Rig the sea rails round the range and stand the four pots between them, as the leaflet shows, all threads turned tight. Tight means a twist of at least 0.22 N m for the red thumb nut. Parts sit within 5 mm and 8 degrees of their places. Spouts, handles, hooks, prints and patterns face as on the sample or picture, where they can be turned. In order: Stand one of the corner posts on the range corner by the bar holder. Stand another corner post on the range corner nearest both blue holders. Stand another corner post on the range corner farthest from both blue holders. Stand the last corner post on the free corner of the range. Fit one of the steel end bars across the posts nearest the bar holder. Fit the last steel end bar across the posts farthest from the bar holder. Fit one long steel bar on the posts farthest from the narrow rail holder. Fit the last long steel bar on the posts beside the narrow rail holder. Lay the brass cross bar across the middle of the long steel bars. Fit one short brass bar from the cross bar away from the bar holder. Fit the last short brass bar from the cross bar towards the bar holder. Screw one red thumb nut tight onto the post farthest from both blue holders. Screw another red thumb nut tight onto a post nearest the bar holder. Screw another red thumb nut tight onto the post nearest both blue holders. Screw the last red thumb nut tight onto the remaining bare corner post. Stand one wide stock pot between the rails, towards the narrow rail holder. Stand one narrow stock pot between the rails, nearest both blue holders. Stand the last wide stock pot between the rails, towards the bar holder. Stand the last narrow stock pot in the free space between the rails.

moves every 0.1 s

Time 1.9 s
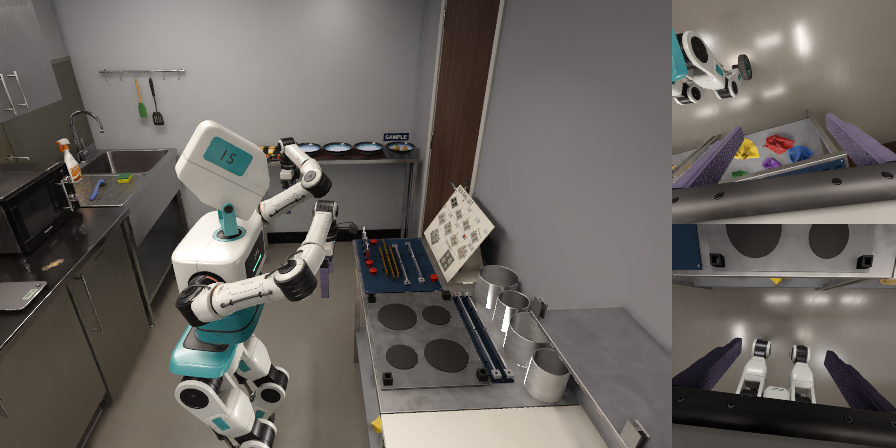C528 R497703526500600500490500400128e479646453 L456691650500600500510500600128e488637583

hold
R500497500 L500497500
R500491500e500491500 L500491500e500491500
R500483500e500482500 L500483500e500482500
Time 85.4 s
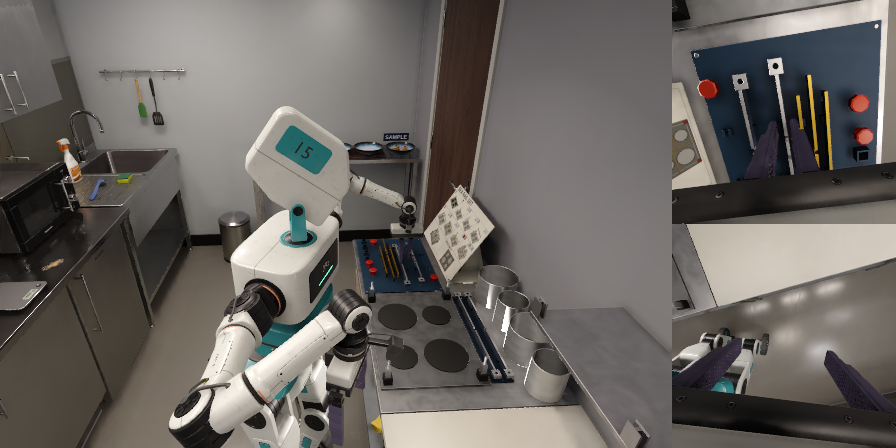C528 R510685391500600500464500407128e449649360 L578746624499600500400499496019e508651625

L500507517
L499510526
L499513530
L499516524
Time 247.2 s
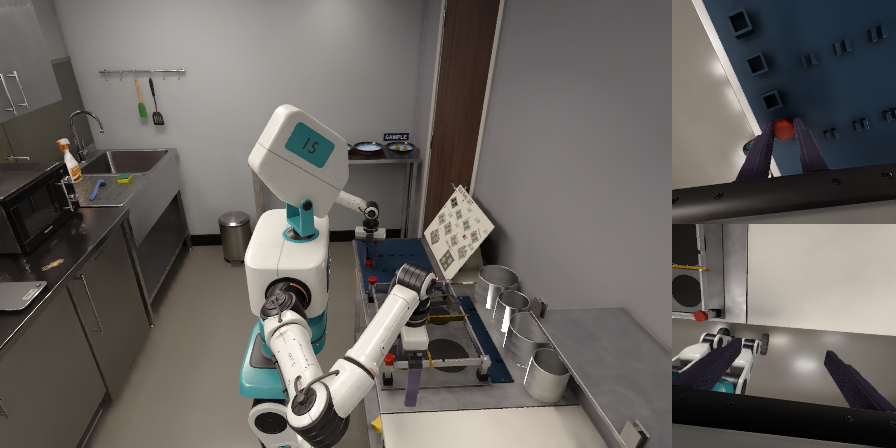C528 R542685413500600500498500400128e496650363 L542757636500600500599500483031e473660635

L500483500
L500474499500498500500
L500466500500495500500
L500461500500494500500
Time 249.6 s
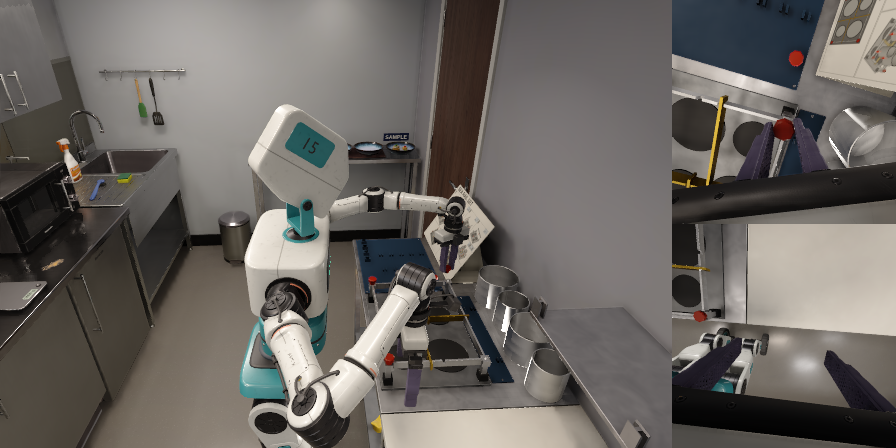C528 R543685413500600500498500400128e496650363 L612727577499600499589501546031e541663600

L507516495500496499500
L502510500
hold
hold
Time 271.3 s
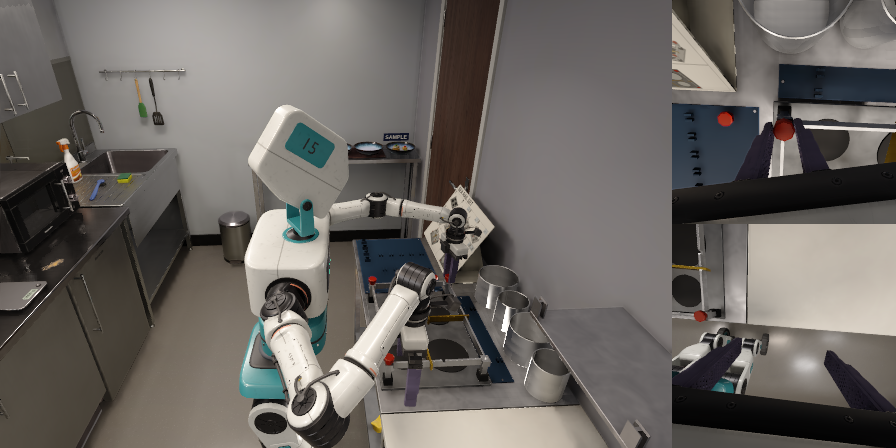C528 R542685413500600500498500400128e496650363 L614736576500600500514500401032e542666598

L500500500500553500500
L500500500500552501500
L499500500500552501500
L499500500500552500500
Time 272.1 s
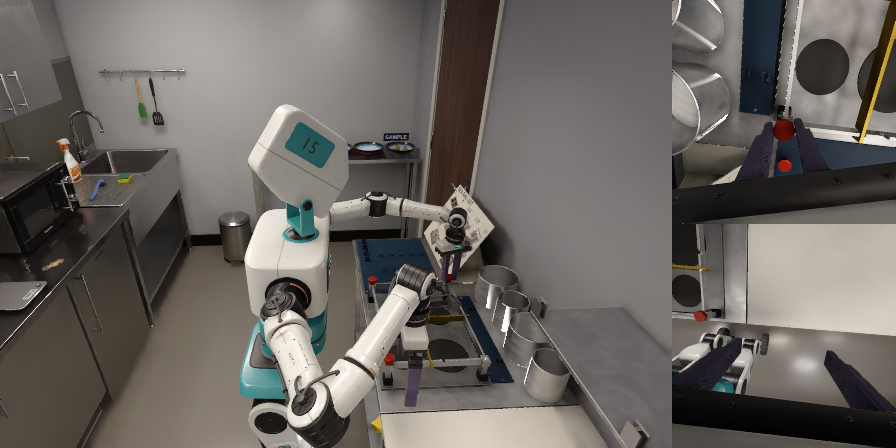C528 R543685413500600500498500400128e496650363 L614736576500600500403500474031e542665598

L500500500500513500500
hold
hold
L500500500500522500500
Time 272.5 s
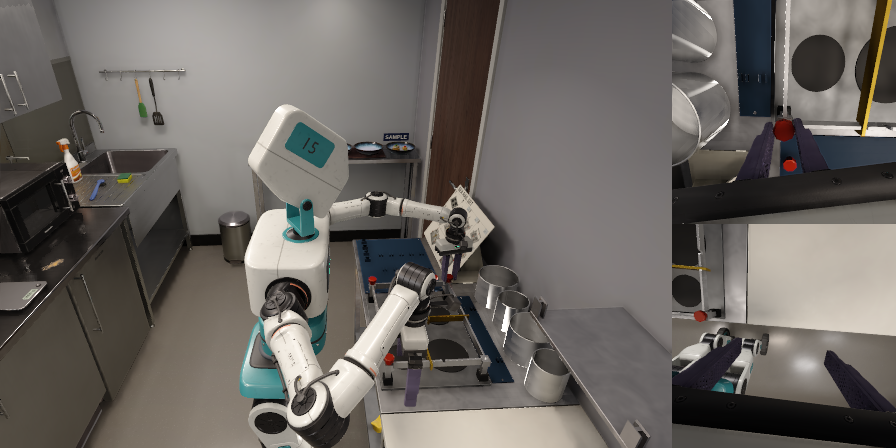C528 R542685413500600500498500400128e496650363 L614736576500600500402500483031e542665598

L500501500500538500500
L500501500500528500500
L500501500500512500500
hold
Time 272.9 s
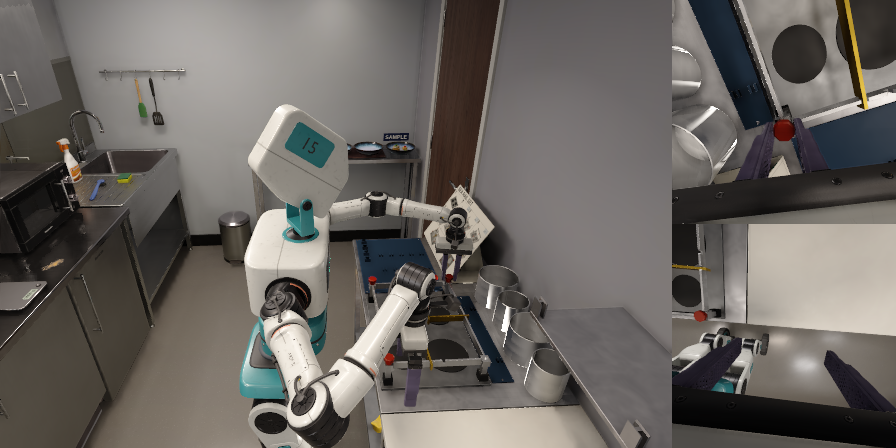C528 R542685413500600500498500400128e496650363 L614736576500600500401500514031e542665598

hold
L500500501500502500514
hold
hold
hold
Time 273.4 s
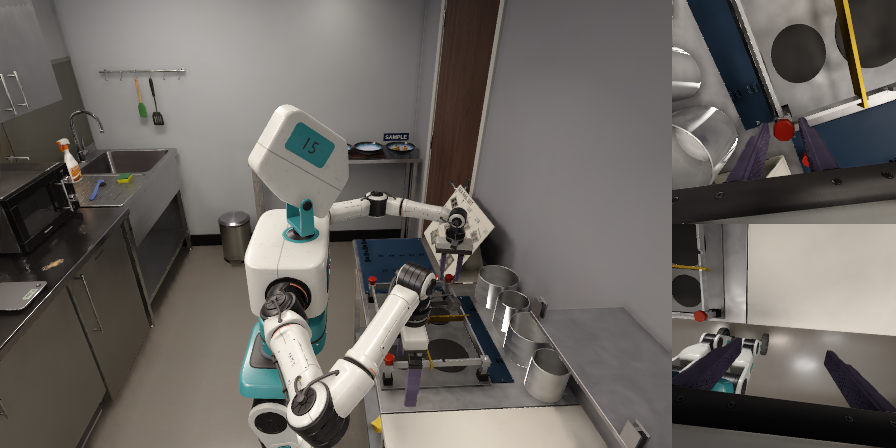C528 R542685413500600500498500400128e496650363 L614736576500600500401500515045e542665598

L500500500
hold
L500496500
L500489500
L500479500
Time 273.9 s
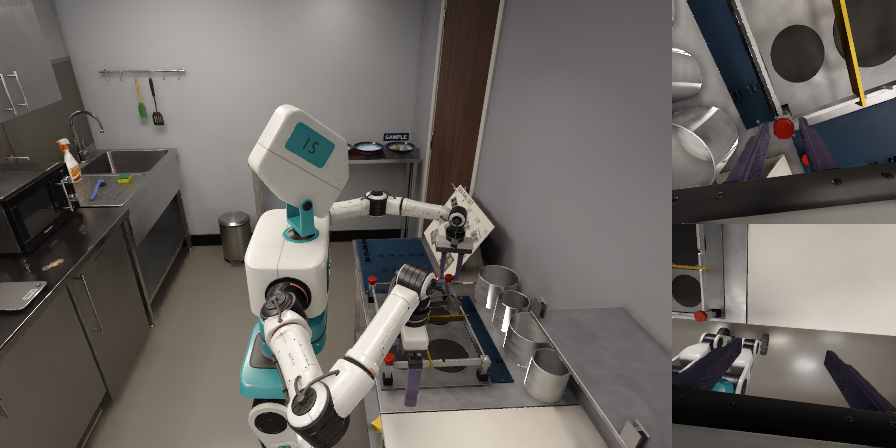C528 R543685413500600500498500400128e496650363 L614734576500600500401500516045e542664599

L500471499
L493469496
L481470491
L469479485
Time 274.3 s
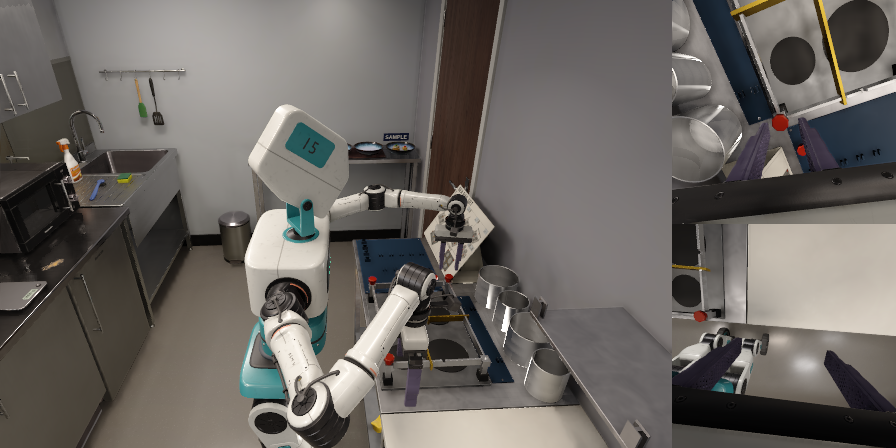C528 R543685413500600500498500400128e496650363 L610721574501600500401500516045e540659602

L460491480
L456498478
L457501478
L465501482e490499511
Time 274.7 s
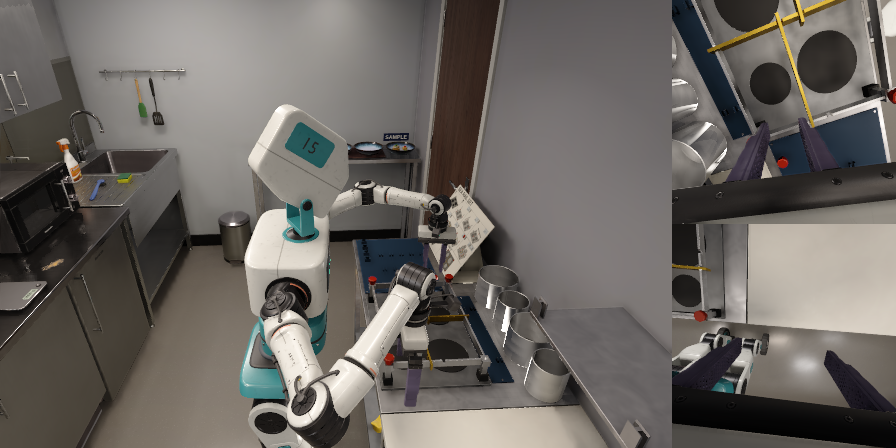C528 R542685413500600500498500400128e496650363 L594718566501600501401501516045e532659611

L476501488e494497506
L487501493
L495501497
hold
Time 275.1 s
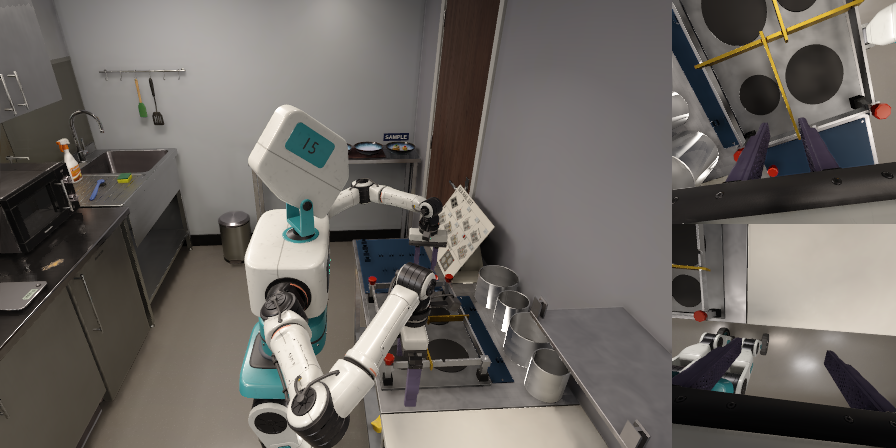C528 R543685413500600500498500400128e496650363 L585718561501600500401500516045e531658613

hold
hold
B500500499
B500500493
B500500483
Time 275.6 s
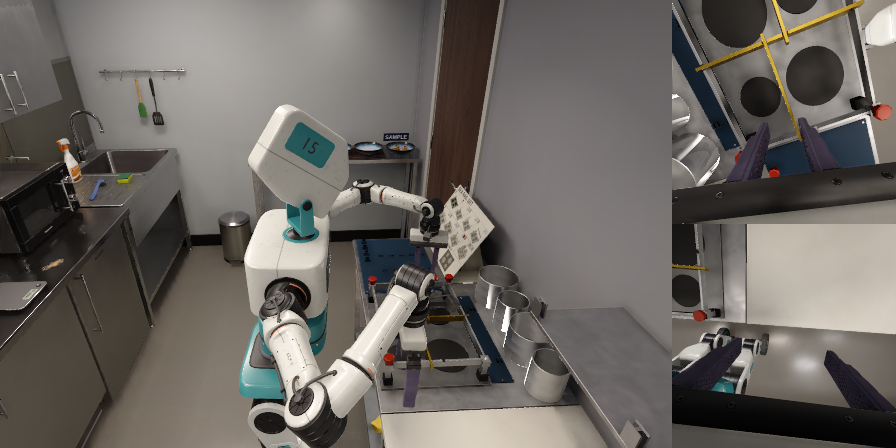C528 R541685412500600500496500400128e495650363 L586718559500600500401500517045e532658612

B500500471
R499500499 L500499499 B500500460
R499500499 B500500449
L500500499 B500500441
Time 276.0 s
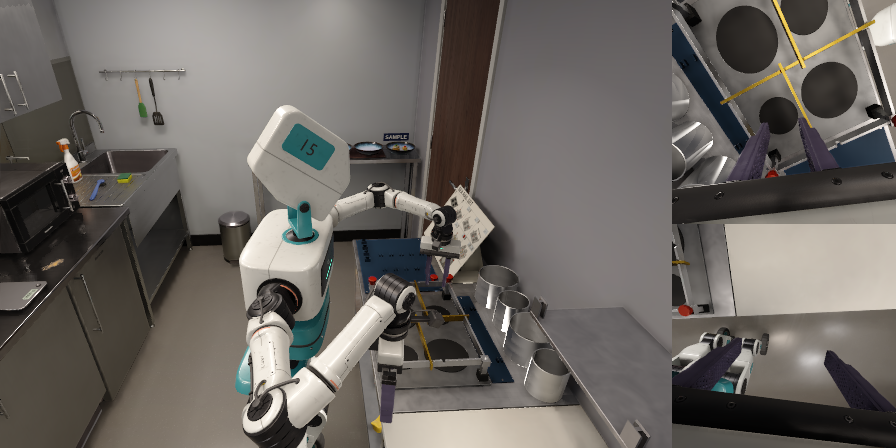C528 R529685402500600500482500402128e478650360 L593718542500600500405500530045e545658603

L500500499 B500500434
L500500499 B500500429
R499500499 B500500426
B500500426
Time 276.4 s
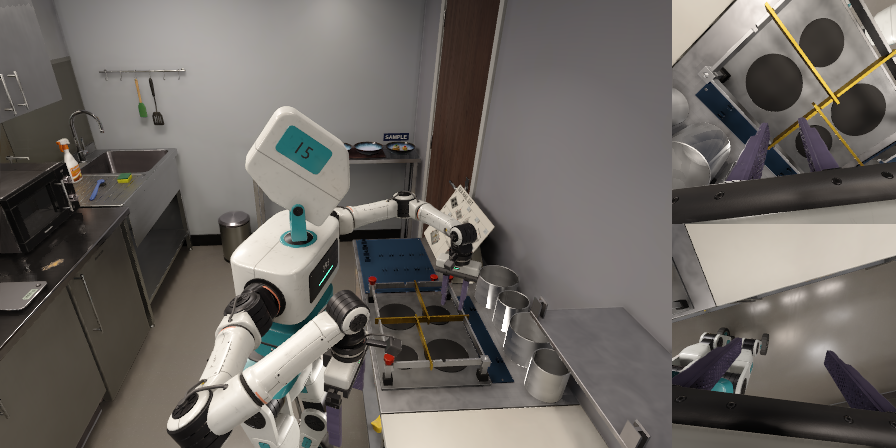C528 R506685389500600500461500408128e448650360 L599718511500600500414500551045e566658582

B500500427
B500500430
B500500435
B500500441
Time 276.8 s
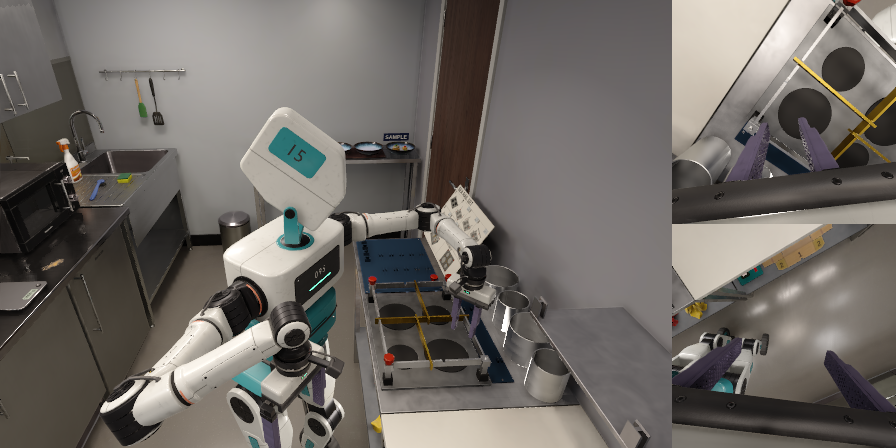C528 R482685382500600500443500418128e418650366 L599718482500600500426500568045e582658558

R501500501 B500500450
B500500460
B500500472
L501500501 B500500484
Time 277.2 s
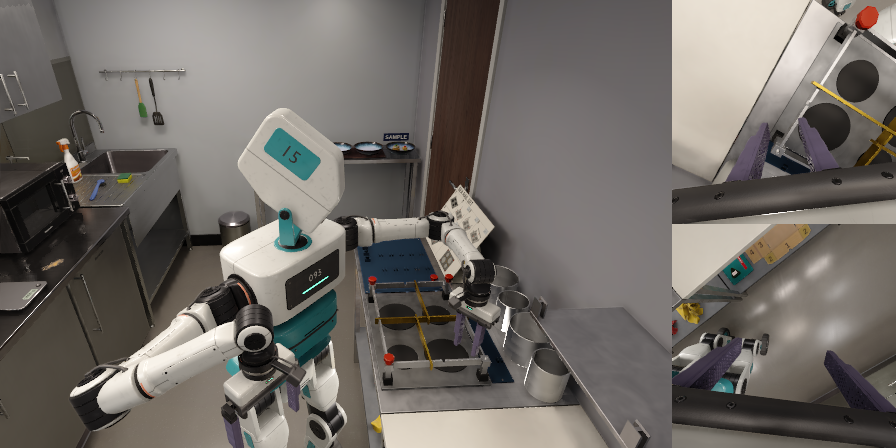C528 R469685381500600500434500425128e402650373 L597718467500600500434500576045e589658542

R501500500 L501500502
hold
R501500500
hold
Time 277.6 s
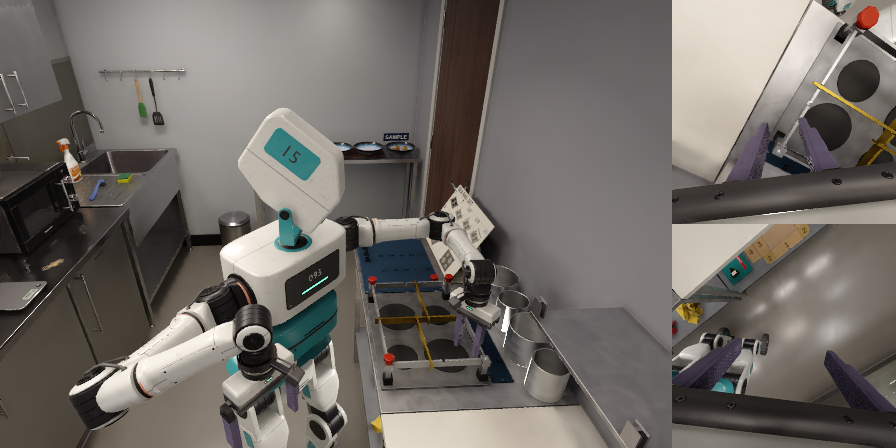C528 R469685381500600500434500425128e401650373 L597718467500600500435500576045e589658541

hold
L501500507500497500507
L502501517500494500500
L502501528500490500500
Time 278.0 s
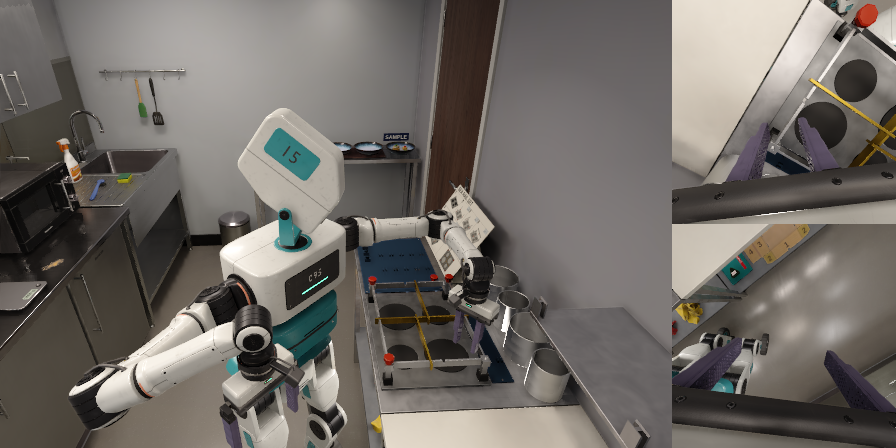C528 R469685381500600500434500425128e401650373 L597718472500600500430500571052e588658545

L503501537500486500500
L504501544500483500500
L504502547500482500500
L504502547500482501500
